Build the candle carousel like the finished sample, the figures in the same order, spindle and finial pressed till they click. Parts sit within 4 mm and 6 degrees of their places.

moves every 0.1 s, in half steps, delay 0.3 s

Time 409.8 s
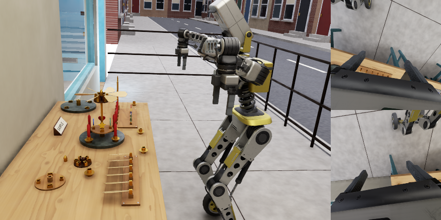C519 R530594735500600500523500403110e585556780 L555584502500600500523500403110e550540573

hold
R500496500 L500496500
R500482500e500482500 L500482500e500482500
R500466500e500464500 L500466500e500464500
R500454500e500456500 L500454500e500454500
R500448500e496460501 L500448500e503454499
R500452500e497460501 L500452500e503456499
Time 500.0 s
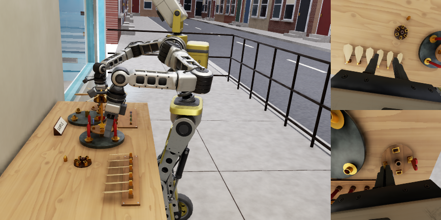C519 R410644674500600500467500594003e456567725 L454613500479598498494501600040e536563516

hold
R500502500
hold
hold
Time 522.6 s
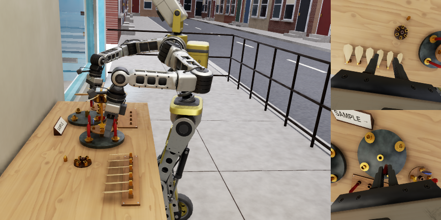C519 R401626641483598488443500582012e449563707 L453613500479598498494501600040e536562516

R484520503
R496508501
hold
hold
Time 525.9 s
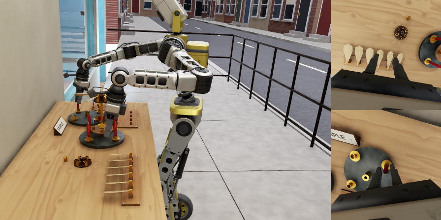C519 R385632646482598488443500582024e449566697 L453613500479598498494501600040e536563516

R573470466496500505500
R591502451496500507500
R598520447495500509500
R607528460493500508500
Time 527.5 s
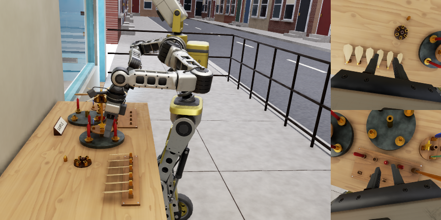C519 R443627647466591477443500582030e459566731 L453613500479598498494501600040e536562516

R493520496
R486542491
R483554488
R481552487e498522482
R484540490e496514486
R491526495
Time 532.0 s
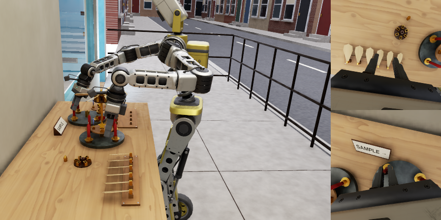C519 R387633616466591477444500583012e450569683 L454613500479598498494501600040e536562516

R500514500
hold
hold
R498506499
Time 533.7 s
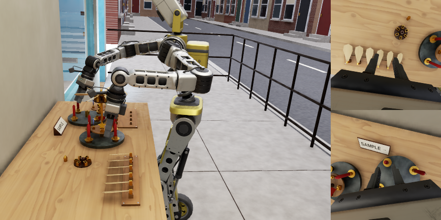C519 R393622619467591477443500582030e448563692 L453613500479598498494501600040e536562516

R621518497509500486500e501502504
R621518497509502486500e500504494
R615516497509500486500e499502489
R605518496506500487500e501510485
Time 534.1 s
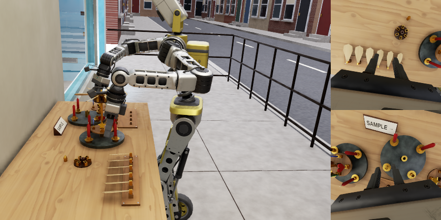C519 R417621619473595481443500582030e448561700 L453613500479598498494501600040e536562516

R573524495505500491500
R539530496504500495500
R514520496
R503508499501500498500
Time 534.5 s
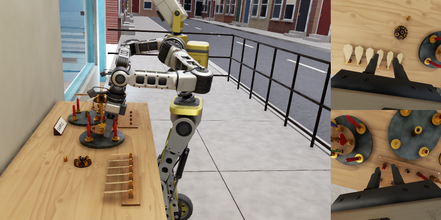C519 R441624619481597487444500583030e448562698 L454613500479598498494501600040e536563516

hold
hold
hold
R498520499
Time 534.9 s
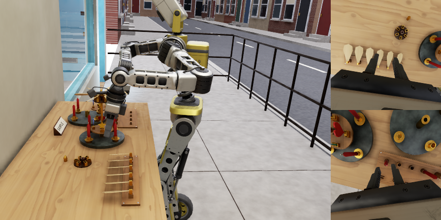C519 R444628618483598488444500583030e448565696 L453613500479598498494501600040e536563516

R496540499
R493552496
R491552495
R493540496
R495526496
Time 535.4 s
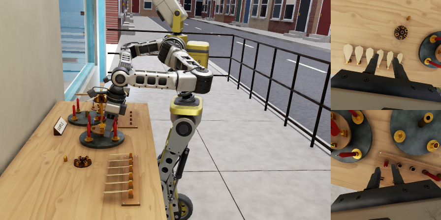C519 R443631618483598488444500583030e449567696 L454613500479598498494501600040e536563516

R498512499
hold
hold
hold
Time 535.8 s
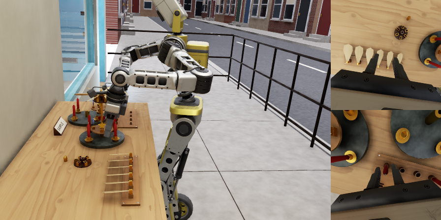C519 R442641617483598488444500583030e450571694 L453613500479598498494501600040e536563516

R500500500500500500478
hold
hold
hold
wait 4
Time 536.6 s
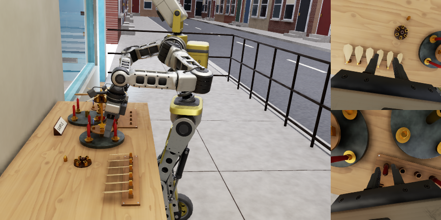C519 R442641617483598488444500583030e450572694 L453613500479598498494501600040e536563516

R500488500500500500496
R500468500
R494450506
R483440518
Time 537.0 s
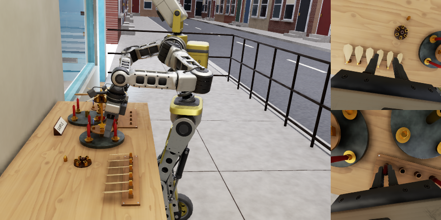C519 R442641617483598488444500583012e450572694 L453613500479598498494501600040e536563516

R464450538
R442472565
R428490581
R423496584
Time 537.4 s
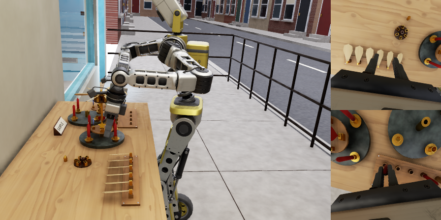C519 R439630620483598488444500583012e449566697 L454613500479598498494501600040e536563516

R425496582
R429496577
R443504563
R466518539
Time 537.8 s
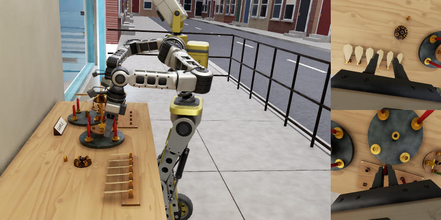C519 R424628637483598488444501583012e450563711 L453613500479598498494501600040e536563516

R483522518
R494512504501500503500
hold
hold
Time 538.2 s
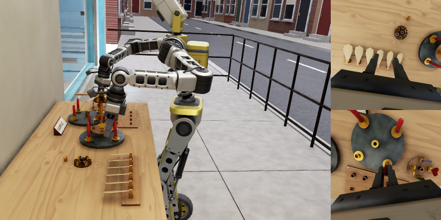C519 R414630648483598488444501583012e452562719 L453613500479598498494501600040e536563516

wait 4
R502502501
R503506499501500498500
R503510499
R501510498
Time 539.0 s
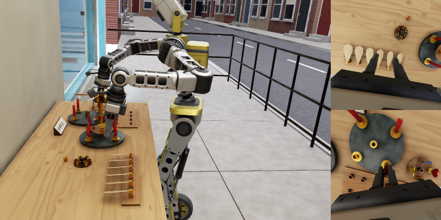C519 R413630649482598488444500583012e453563719 L453613500479598498494501600040e536563516

R500510500
R500510500
R500510500
R500510500
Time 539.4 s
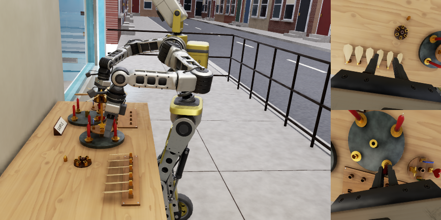C519 R413632648483598489444500583012e453564719 L453613500479598498494501600040e536563516

R500512500
R500512500
R500514500
R500514500
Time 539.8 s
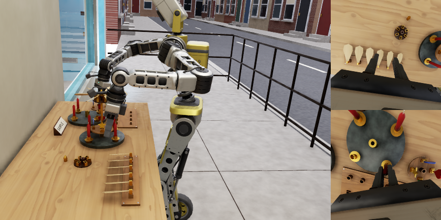C519 R413634648483598489444500583012e453565719 L454613500479598498494501600040e536563516

R500512500
hold
hold
R500506500
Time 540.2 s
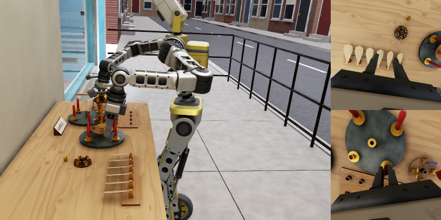C519 R413636648483598489444500583012e453566718 L454613500479598498494501600040e536563516

R500500500500500500512
hold
hold
hold
R502496501
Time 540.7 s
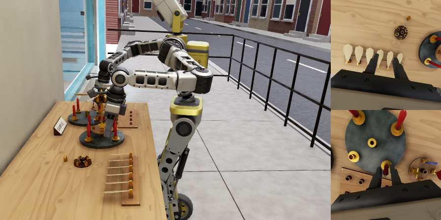C519 R413636648483598489443500582023e453566718 L453613500479598498494501600040e536563516

R505478504
R507454504e498468512
R510432508
R517422506501504498500
R537442485501524498500
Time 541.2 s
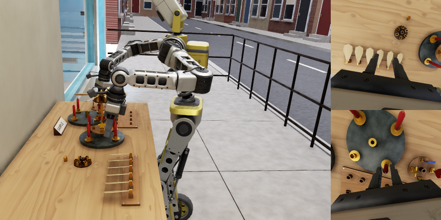C519 R414632649483598489443500582024e453565719 L453613500479598498494501600040e536563516

R553474463500546500506
R564506456500564500500
R565526465500574500500
R559528501500576500500
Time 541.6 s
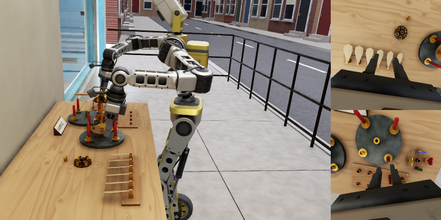C519 R420619647482598491454500589024e452557721 L453613500479598498494501600040e536562516

R552518539500576500500
R542512563498570499500
R533510570498558499500
R518516553500540500500
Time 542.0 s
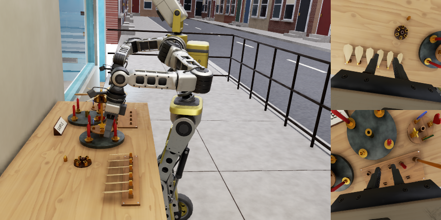C519 R433623644479598501505500600030e451560714 L453613500479598498494501600040e536562516

R509522530500522500500
R502516513
hold
R500502500
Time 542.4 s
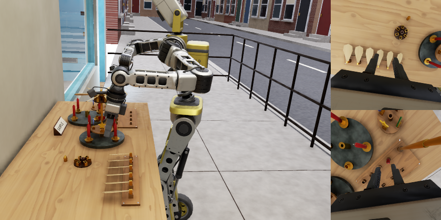C519 R439626656481598508542501591030e454564723 L454613500479598498494501600040e536562516

hold
hold
hold
R496520501
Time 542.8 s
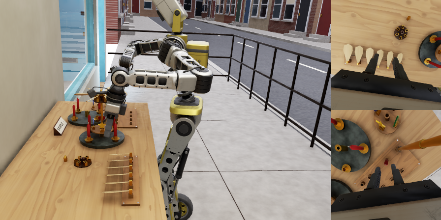C519 R439628658481598508543501590030e455565725 L453613500479598498494501600040e536562516

R492540504502500501500
R492552506e502516494
R492552506
R492540506500502500500
R495526502
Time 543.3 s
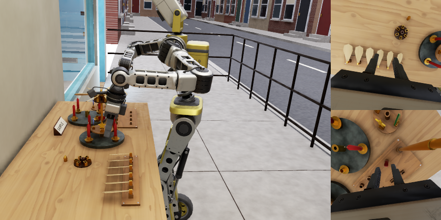C519 R438632658481598509543500590030e456567724 L454613500479598498494501600040e536562516

R497512501
R500504500500500500478
hold
hold
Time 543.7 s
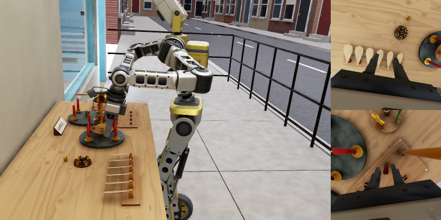C519 R437640659481598509544500590030e456571723 L453613500479598498494501600040e536562516

hold
R500496500
R500478500500500500496
R497456497500498500500
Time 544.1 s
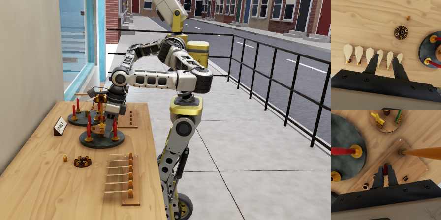C519 R437641659481598509544500590012e456571723 L453613500479598498494501600040e536562516

R491442482500490500500
R479442463500478500500
R463460430500460500500
R450482405502446501500
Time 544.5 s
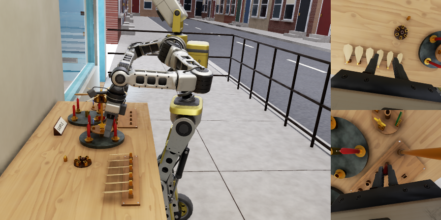C519 R436635658481598509543500590012e456569724 L453613500479598498494501600040e536562516

R444494392500440500500
R444496392500438500500
R447496402499442502500
R455500415497450501500
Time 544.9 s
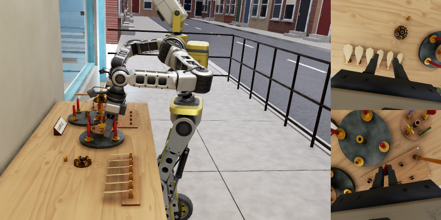C519 R428628642480598504512499599012e451564713 L453613500479598498494501600040e536562516

R469512441497466501500
R484522467499482502500
R494518487500492500500
hold
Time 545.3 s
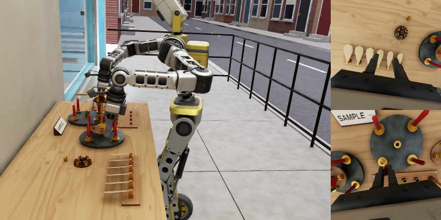C519 R418627624480598496476499597012e448563695 L453613500479598498494501600040e536562516

hold
hold
hold
hold
hold
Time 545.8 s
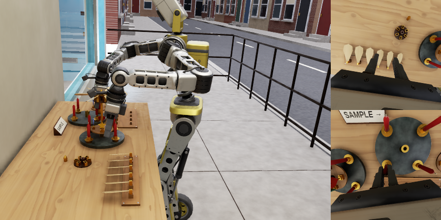C519 R416630619480598494467499594012e448564691 L453613500479598498494501600040e536562516

R500502500
R499506502
R499510502
R500510500497500501500
R501510498
R500510500500500500500
R500512500
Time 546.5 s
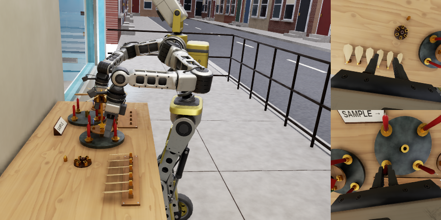C519 R416632620480598494467499594012e449565691 L453613500479598498494501600040e536562516

R500514500
R499514502
R499514502
R497516501
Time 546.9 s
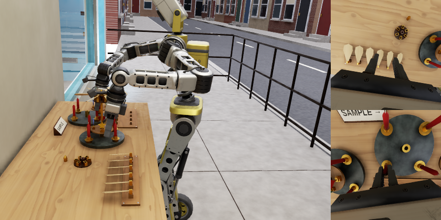C519 R416633620480598493467500594012e449566691 L454613500479598498494501600040e536562516

R497516501
R497514501
hold
hold
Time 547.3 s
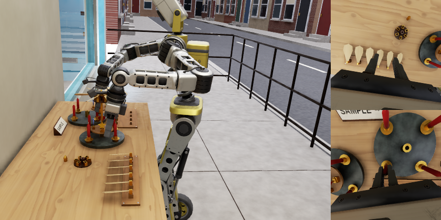C519 R416636620480598493467500594012e449567691 L454613500479598498494501600040e536562516

R499506502
R500502500500500500512
R500500500
hold
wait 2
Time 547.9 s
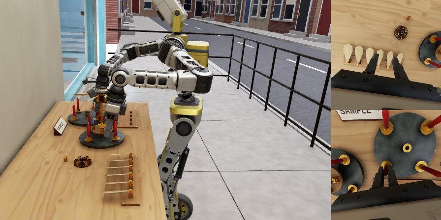C519 R416636620480598493467500594012e449567691 L454613500479598498494501600040e536562516

hold
R500496500
R506476502
R509450505
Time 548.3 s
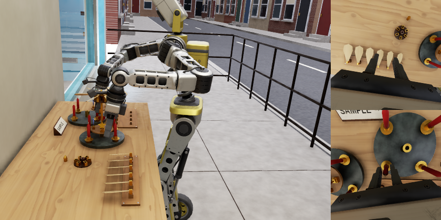C519 R416636620480598493467500594024e449567691 L453613500479598498494501600040e536562516

R514422509
R515412518500500500503
R505436554
R488472597
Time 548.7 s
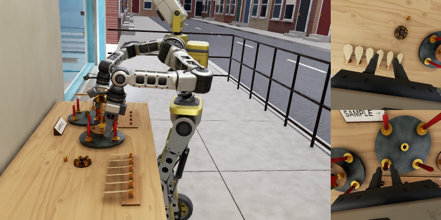C519 R417630620480598493467500594024e448564692 L453613500479598498494501600040e536562516

R476498621
R471512623501500498500
R473518624e531498595
R472518626e537496591
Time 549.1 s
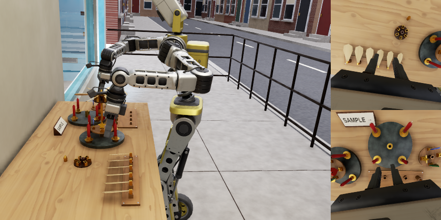C519 R417617635480598493467500594027e448557705 L453613500479598498494501600040e536562516

R472520626501500498500
R471526621
R475542605
R482556585
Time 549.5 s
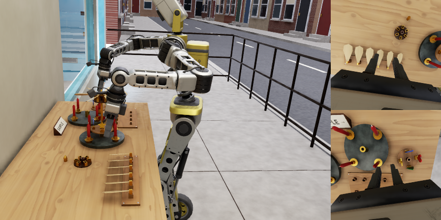C519 R412620659480598493467500594027e455557727 L453613500479598498494501600040e536562516

R490560549503500499500
R496554518
R500532500
R501510498
